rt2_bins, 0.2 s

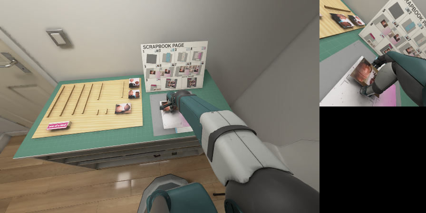R 105 612 29, 0 1 -100, 10 100 1, 71, tips 15 3 124, 21 88 125, 4 89 126. Base. Head 77 55. Camera -44 244 576, 13 56 -82, 98 -22 0

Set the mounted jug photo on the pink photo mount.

0 128 128 124 128 128 128 73 128 128 128 128 128 128 128 128 128 128 128 128 128 128
